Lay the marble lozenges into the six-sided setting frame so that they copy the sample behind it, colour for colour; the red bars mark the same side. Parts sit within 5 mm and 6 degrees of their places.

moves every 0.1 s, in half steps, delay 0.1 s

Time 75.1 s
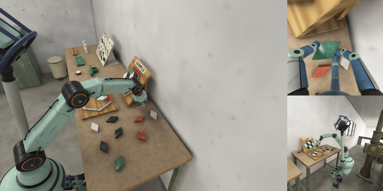C539 R502701466523590538596484479032t500448648i507506647m491506647e421619389

R445498470477434469500
R442500473475432469500
R443500475476432471500
R442498478476432471500
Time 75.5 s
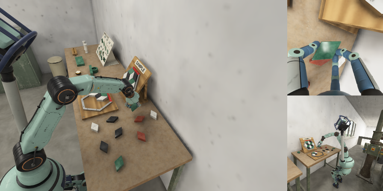C539 R492700460526590536590464525032t500448648i507506647m491506647e414612385

R441498480474434472500
R439500481473434473500
R439500486473434473500
R438500488473432473500
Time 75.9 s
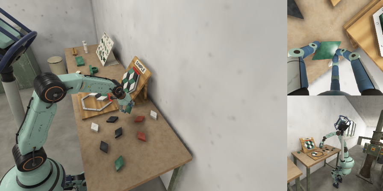C539 R479700455528590533555457571032t500448648i507506647m491506647e405605380

R438498493473432473500
R436498498472434475500
R438500503472434475500
R438500508470434476500
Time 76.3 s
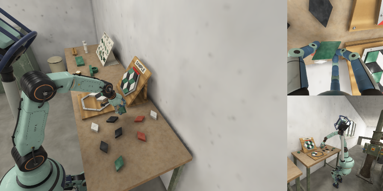C539 R463700453531590529496471596032t500448648i507506647m491506647e397601375

R438498512470434476500
R438500519469434479500
R440500522469434479500
R443500525469434479500
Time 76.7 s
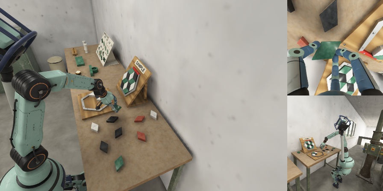C539 R452700456534591525451494587032t500448648i507506647m491506647e394599375

R445498529467434480500
R447500532468434482500
R447502534468434482500
R447500534466434482500
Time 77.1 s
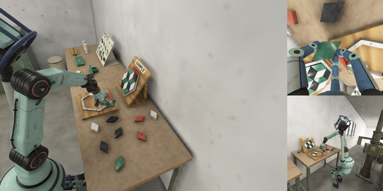C539 R438700463537591520414525544032t500448648i507506647m491506647e391600380

R447498534467434484500
R447500534465434485500
R447500534465434485500
R448500536463434486500
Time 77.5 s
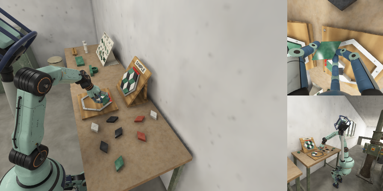C539 R428700469539591516408540496032t500448648i507506647m491506647e390602385

R448500536464432488500
R447502534464434488500
R447502534462434488500
R448504536461434491500
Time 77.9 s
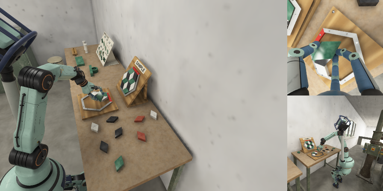C539 R415701478541590510433537436032t500448648i507506647m491506647e386606395

R449508533462436493500
R456512528466442493500
R463514525469448494500
R475516518477462497500
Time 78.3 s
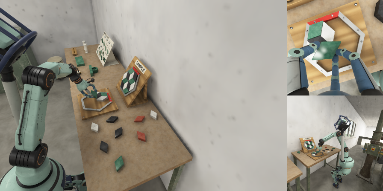C539 R405703485543590504473517405032t500448648i507506647m491506647e382610405

R487516510484474498500
R495512502491484500500
R498504501497492499500
hold
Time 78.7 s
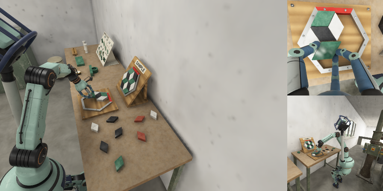C539 R402706487544590501491506401032t500448648i507506647m491506647e381612407

R498500501
R500500500500500500500
hold
hold
hold
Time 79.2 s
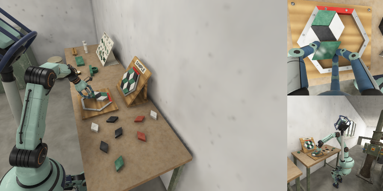C539 R402706487544590502491506401032t500448648i507506647m491506647e381612407

R501504502500498500500
R502508504497496499500
R501510502
R499510503
R500512500504498500500
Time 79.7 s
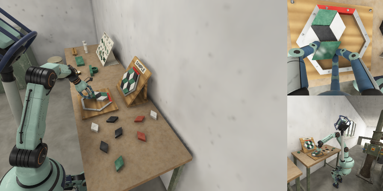C539 R402707487544590501493505400032t500448648i507506647m491506647e381613408

R501516497509498500500
R500520496515500500500
R500522496519500498500
R502516499517500499500
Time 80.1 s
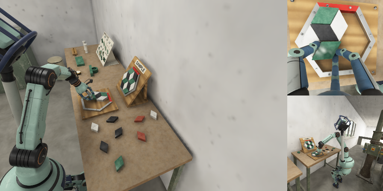C539 R402711487545589507494511401032t500448648i507506647m491506647e381612407

R503508503511500500500
R502504504506500499500
hold
R500500500500500500500
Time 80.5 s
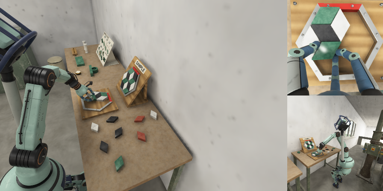C539 R403713487545588515494520402032t500448648i506506647m490506647e382611405

hold
Rt500489499i504502500m498501500
Rt500486498m496502500
Rt500486498m495503500
Rt500491499i505503500m497502500
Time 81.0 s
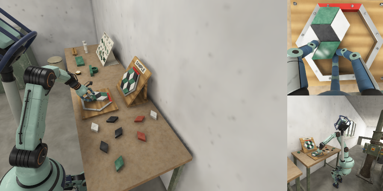C539 R403713487545588515494520402040t500440647i508507647m489507647e382611406

Rt500499501i503501500m499500500
Rt500503501i502500500m501499500
Rt500505501i501499500
Rt500504500m500499499
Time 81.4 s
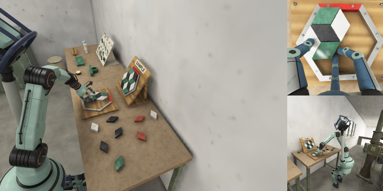C539 R403713487545588515494520402049t500434647i512509647m486508647e382611406

hold
hold
R500488500
R502472499503504501500
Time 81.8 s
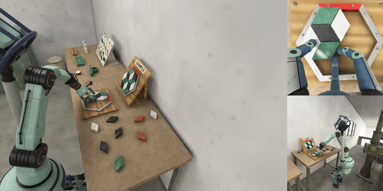C539 R403713487545588515494520402046t500438647i513508647m487507646e382611406

R504458494511518506500
R507448486522536510500
R515454469532550514500
R522464455536558517500
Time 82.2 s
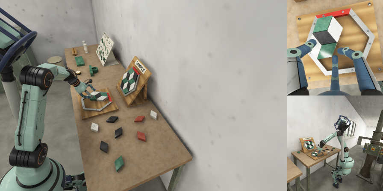C539 R404704485544588518474531408046t500438647i513508647m487507646e382607400

R527476447535560520500
R529486441536560521500
R530496441534560522500
R530498439535562524500
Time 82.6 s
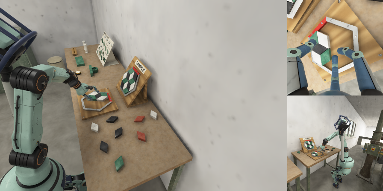C539 R410699473540589523433546441046t500438647i513508647m487507646e385601386

R529498441533562525500
R529500441531562526500
R530500441529562526500
R530500439527562527500
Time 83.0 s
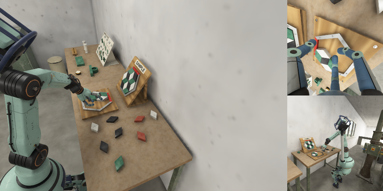C539 R417699459535589529407537497046t500438647i513508647m487507646e386596368

R530500439526562528500
R530500441526562530500
R530500441526560530500
R530500439524562529500
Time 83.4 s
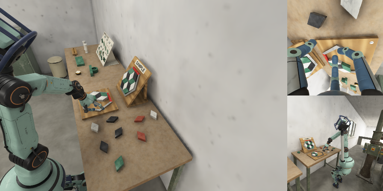C539 R423699447529590532410515541046t500438647i513508647m487507646e384595359

R528498440522562530500
R529500441521562532500
R530500441519562533500
R532500440517562534500
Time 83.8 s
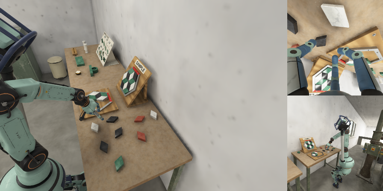C539 R429699434524591535439486578046t500438647i513508647m487507646e379593351

R530500441517562534500
R530500439515564535500
R530500439513562534500
R530500441511562535500
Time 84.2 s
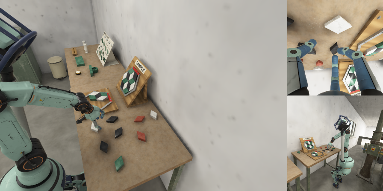C539 R435699421517591537488464593046t500438647i513508647m487507646e372593348

R530502441512564536500
R530502441510564537500
R530500441507562536500
R530500441505562537500
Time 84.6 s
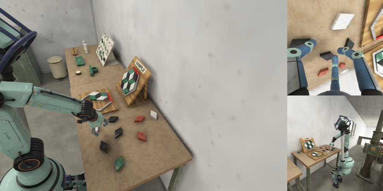C539 R441699408510592539542461582046t500438647i513508647m487507646e370593352

R530502439504564538500
R530506441503562536500
R529510441501562537500
R528514444499562538500
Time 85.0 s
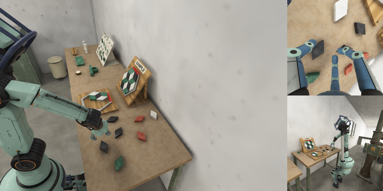C539 R448700395502592540584476550046t500438647i513508647m487507646e374593357

R525522452498556534500
R519528463498548529500
R511528480497536523500
R505524491498524514500
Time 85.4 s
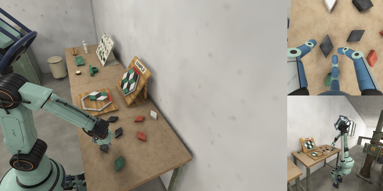C539 R452705385494592539600502510046t500438647i513508647m487507646e387595360

R501516497499516507500
R500506500500508504500
R500502500
hold
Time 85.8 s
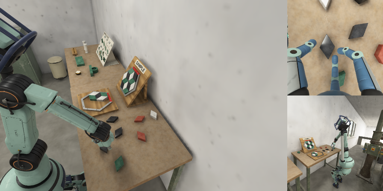C539 R452707385493592539600506502046t500438647i513508647m487507646e389596360

hold
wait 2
R500516496
R499534494
R500538496
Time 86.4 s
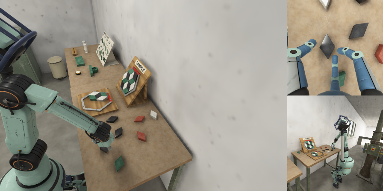C539 R452709384493592539600506502046t500438647i513508647m487507646e390596360

R500534500
R500528500
R500522500
R500516500
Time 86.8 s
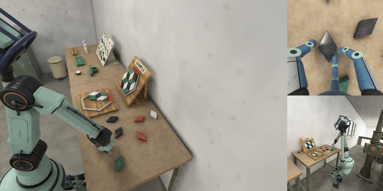C539 R452717384493592539600506502046t500438647i513508647m487507646e396598360

R500510500
hold
hold
Rm500501501
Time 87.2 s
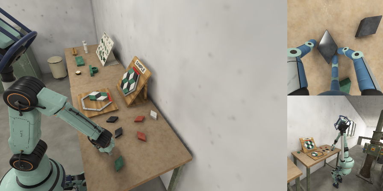C539 R452719384493592539600506502046t500438647i513508647m487507646e397598360

hold
Rt500510500i496497500m502499500
Rm504498500
hold
Rt500504500m504498500
Rt500505499i497498499m504497499
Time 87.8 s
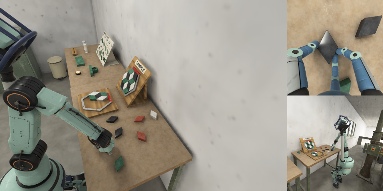C539 R452719384493592539600506502036t500446647i510506647m490506647e397598360

Rt500507499i497497498m504496499
Rt500508499i496496498m504495499
Rt500508500m504494498
Rt500509500i496495498
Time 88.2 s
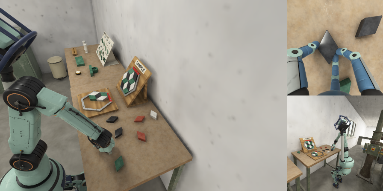C539 R452719384494592539600506502032t500447647i508505647m492506648e397598360

Rt500510500m501494497
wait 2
R500486500
R496466502
R489442516498506496500
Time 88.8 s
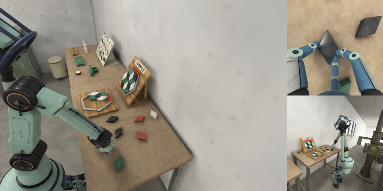C539 R452718384493592539600506502033t500447647i507506647m491506647e396598360

R479430536499514494500
R461444565501516493500
R448468591502518495500
R442486602502520495500
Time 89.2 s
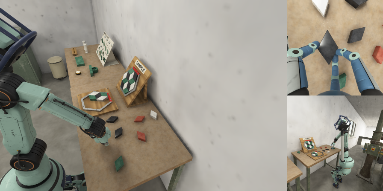C539 R448705392501592539600502494033t500447647i507506647m491506647e380594359

R439494604504520494500
R440498601505518496500
R442498600504516498500
R446498594504516500500
